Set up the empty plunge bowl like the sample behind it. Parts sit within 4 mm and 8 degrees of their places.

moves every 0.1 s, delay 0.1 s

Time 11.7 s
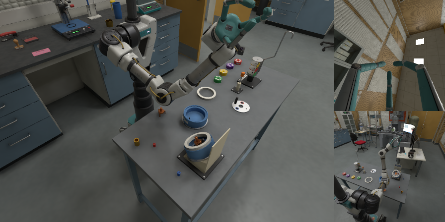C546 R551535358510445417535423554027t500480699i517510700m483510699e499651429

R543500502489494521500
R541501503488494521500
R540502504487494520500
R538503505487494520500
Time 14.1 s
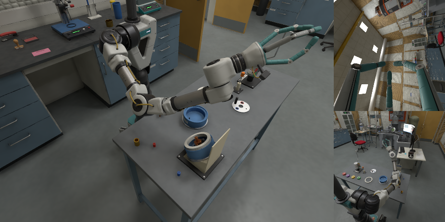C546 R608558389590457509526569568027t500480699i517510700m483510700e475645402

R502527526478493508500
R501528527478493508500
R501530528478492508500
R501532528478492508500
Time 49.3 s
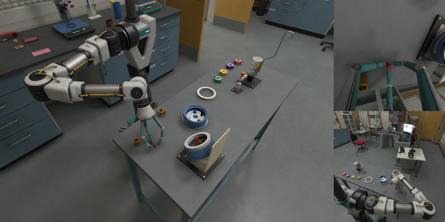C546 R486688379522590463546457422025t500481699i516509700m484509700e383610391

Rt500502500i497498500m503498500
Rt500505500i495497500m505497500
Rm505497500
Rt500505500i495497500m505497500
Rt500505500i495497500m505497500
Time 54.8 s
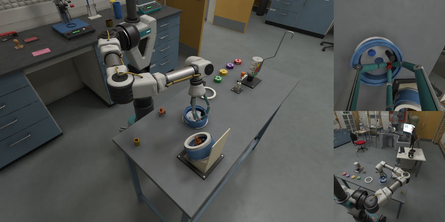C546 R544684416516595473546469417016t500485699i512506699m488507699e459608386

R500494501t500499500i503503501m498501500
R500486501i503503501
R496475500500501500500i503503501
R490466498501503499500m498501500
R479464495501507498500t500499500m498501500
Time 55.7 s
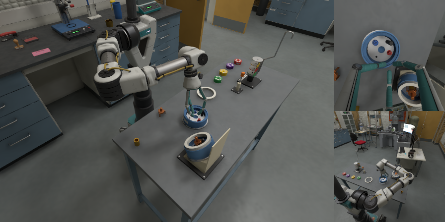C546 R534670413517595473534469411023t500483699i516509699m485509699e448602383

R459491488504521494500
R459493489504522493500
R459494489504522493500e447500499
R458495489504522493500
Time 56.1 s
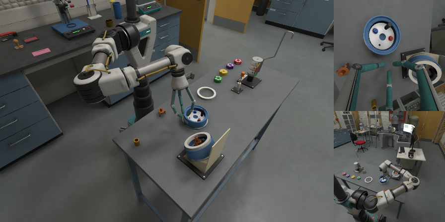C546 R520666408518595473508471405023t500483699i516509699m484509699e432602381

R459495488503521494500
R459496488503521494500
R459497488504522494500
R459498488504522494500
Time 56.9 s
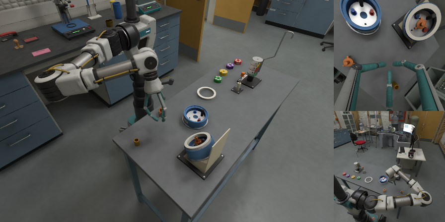C546 R492665399519594473456484412023t500483699i516509699m484509699e396605386

R459501487504521494500
R459503487504521494500
R457505485504521493500
R457510484504520494500
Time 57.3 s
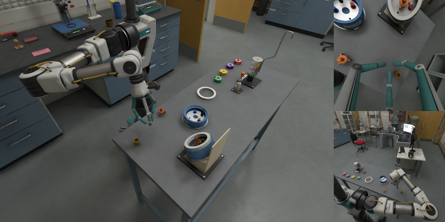C546 R478666393520594473435492425023t500483699i516509699m484509699e378606394

R460516482503516495500
R468520483502511497500
R480520487e476504522
R490515492
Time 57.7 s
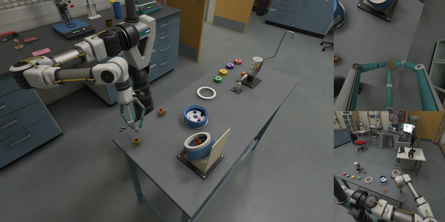C546 R465671387521594473421500439023t500483699i516509699m484509699e361607406

hold
hold
hold
hold
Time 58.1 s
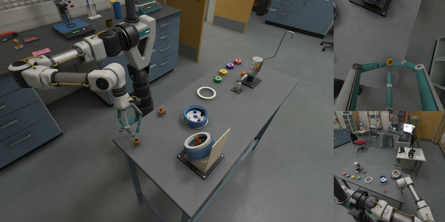C546 R462675385520594473420500440023t500483699i516509699m484509699e359608409

R502505499t500493500i505503500m495503500
R503512496t500492500i506503500m494504500
R505519494
R505522494499500499500i502501500
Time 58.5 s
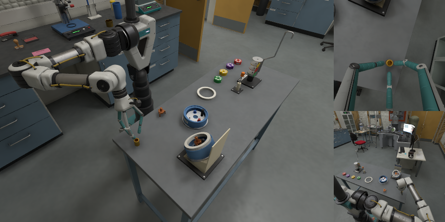C546 R463677383520594473420500441035t500476699i521512700m480512699e359608408

R505521496
R503517497
R502510498
hold
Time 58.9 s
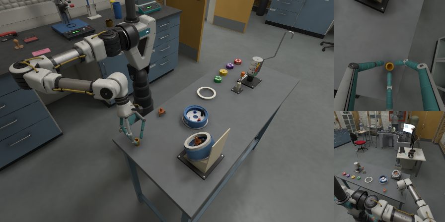C546 R464684381521594472420500441037t500475699i522512700m478513699e361608407

hold
R500499502
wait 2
Rt500504500i496497500m504497500
hold
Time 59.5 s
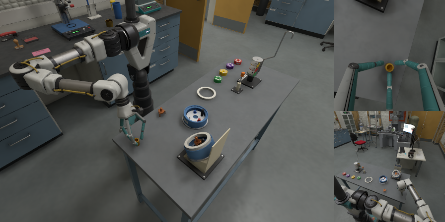C546 R464685381521594472420500441037t500475699i522512700m479513699e361608407

Ri495498500m504498500
Rt500504501i495498500m504498500
Ri495498500m504498500
Rt500504500i499500500m500499500
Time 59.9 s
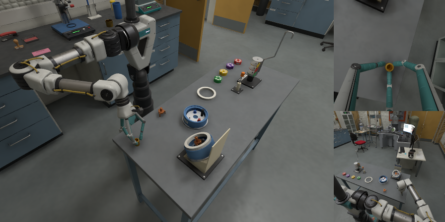C546 R464685381521594472420500441025t500481700i516509700m483510700e361608407

Rt500502500m499500500
Rt500505498i493496497m506497498
Rt500508497i488492496m513493496
Rt500510497i486491495m515492495
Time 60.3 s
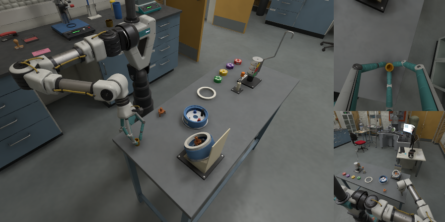C546 R464685381521594472420500441023t500483699i515509699m484509699e361608407

R501494502m513493495
R501485502i487493496
R508474505
R519466511501500501500
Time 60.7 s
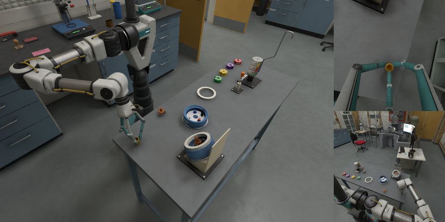C546 R465683381521594472420500441021t500483699i514508699m485509699e361608407

R533464518501499501500
R546468525501498502500
R553474530501497502500
R557479532501496502500e564493460
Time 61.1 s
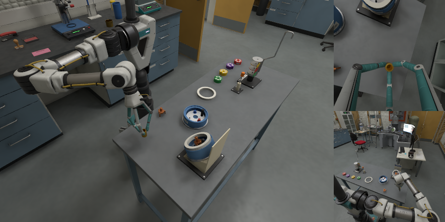C546 R476672387520594473420500439021t500483699i514509699m485509699e371607399

R559483533502496501500e568493466
R560485533502496501500e572490471
R560488534502496501500
R560490534502496501500
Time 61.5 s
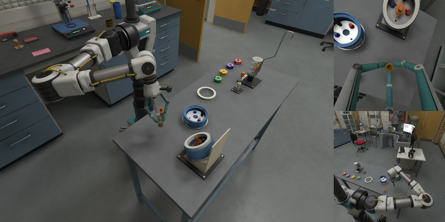C546 R496666398519595476423500436021t500483699i514508699m485509699e396605386

R560492534502496501500
R560493533502496501500
R560496533501496501500
R560499534501496501500e571496503
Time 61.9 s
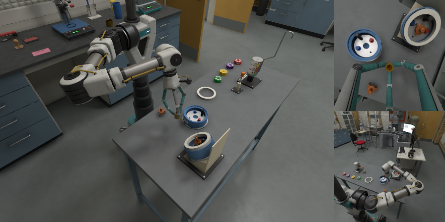C546 R516664410519596480426500432021t500483699i514508699m485509699e423603381

R557505532501497501500e564497506
R551512529501498500500
R540516523
R526518516
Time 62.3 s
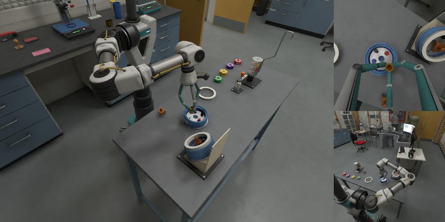C546 R535667420517597481429499430021t500483699i514508699m485509699e447602383

R514514510
hold
hold
hold
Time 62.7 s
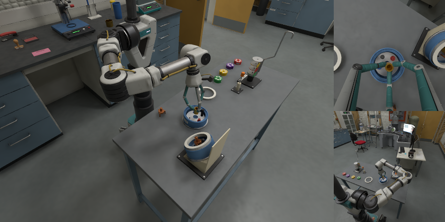C546 R540671423518597482429500430021t500483699i514508699m485509699e455604385

hold
R500505502498499500500
R500510503497499499500
R500514503
R500513503
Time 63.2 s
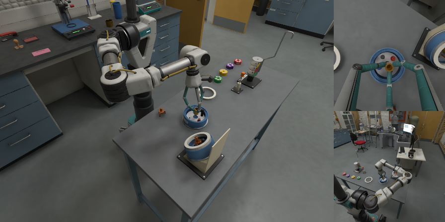C546 R540673423519596480429499429021t500483699i514508699m485509699e455605385

R499512502499500500500
R499511502
R500511502t500508497i487494495m513494495
R500510501
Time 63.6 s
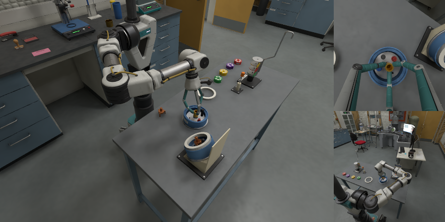C546 R540678424519596479429499429021t500483699i514508699m485509699e456607385

hold
hold
hold
R500499502
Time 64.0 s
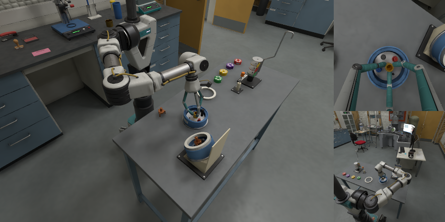C546 R540681423519596479429499429021t500484699i514509699m485509699e456608385

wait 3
Rt500506499i490495497m510495497
R500498501t500502500i497498499m504498499
Rt500499500i501500500m499500500
Ri501501500m499501500
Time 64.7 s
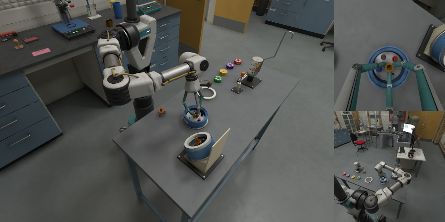C546 R540681424519596479429499429023t500483699i514509700m484509699e456608385

Rt500498500i501501500m499501500
Rt500498500i502501500m498501500
Rt500495500i506503500m496503500
Rt500495500m496502500
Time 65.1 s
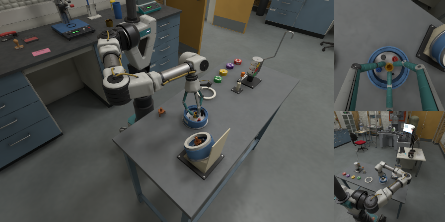C546 R540681423519596479429499429028t500480699i517511700m482511700e456608385

hold
R500498502t500501501i498498500m502499500
R500491502t500502500i497498499m503498499
R499482502t500506498i491495497m508495497
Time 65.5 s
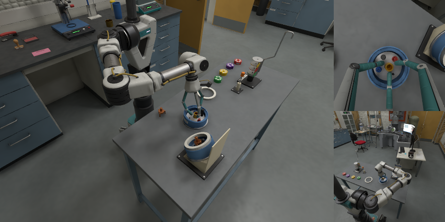C546 R540680424519596479429499429034t500477700i520512700m480512700e456608385

R491472503501499500500t500503500i498499500m502498500
R481466504502498500500t500503500i497498500m503498500
R464466507504495499500t500498501i502501502m498501502
R448472509507491498500t500499501
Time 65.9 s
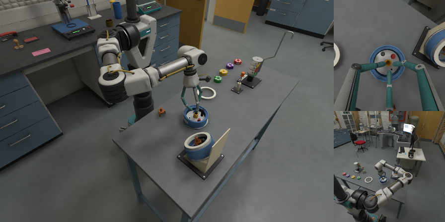C546 R536672424520596481430500428023t500481699i515509699m485509699e453605384

R437480511509488497500
R432486512510487497500i501500500
R431491513510487497500e409506502
R431495514510487497500e404506510
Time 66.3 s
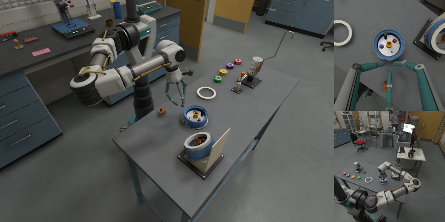C546 R516665428525597493441510420027t500480700i517510700m483510700e430605381

R436502514509489497500
R443509514507491497500
R460514512505493498500
R477517509
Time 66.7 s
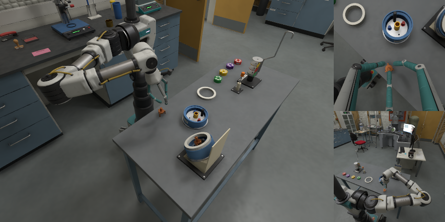C546 R495666432529595506452520415027t500480700i517510700m483510700e400607385

R490513506
R497508503
hold
hold
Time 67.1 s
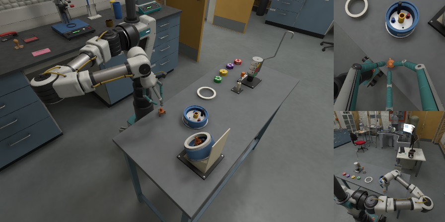C546 R490671434529595508454521414027t500480700i517510700m483510700e392609388

hold
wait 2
R499505500
R499512498
R501520499
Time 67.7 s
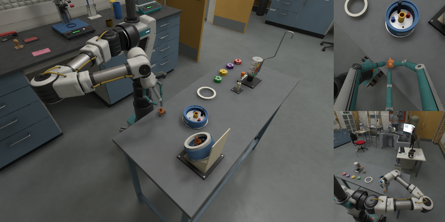C546 R490672434529595508454521414027t500480700i517510700m483510700e391609388

R504523500
R506522502
R506518503
hold
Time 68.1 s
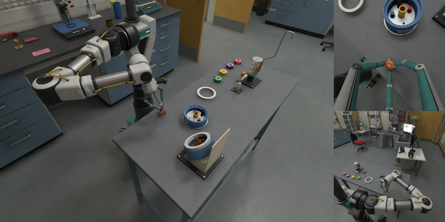C546 R492680433529595508454521414027t500480700i517510700m483510700e392611388

R502504502
hold
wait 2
R500499502
Rt500504500i497498500m503498500
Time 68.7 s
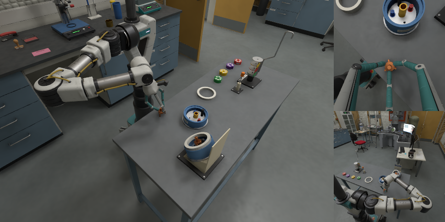C546 R492682433529595508454521414027t500480700i517510700m483510700e393612387

Rt500507500i495497500m505497500
Rt500507500i495497500m505497500
Rt500507500i495497500m505497500
Rt500507500i495497500m505497500
